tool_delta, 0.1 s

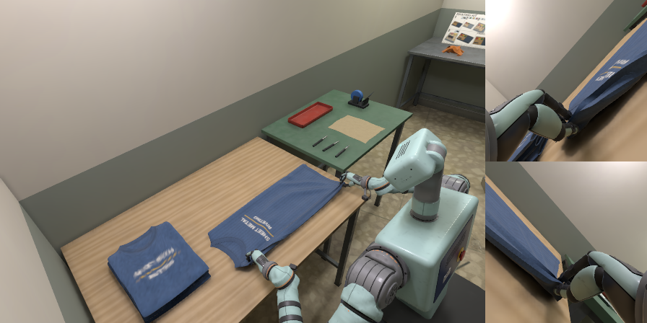R 424 992 1079, -39 82 43, -55 -58 61, 2, tips 14 29 105, 18 42 106, 3 44 106. L -30 994 670, -38 82 43, 55 57 -61, 1, tips 13 -29 105, 18 -43 106, 1 -42 105. Base. Camera 1027, -4 61 79, 100 7 0

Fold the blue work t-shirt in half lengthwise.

R499492500500500500498t504535481i496476487m501488493 L500507500500500500499t504464481i496525485m503510494 B500500500
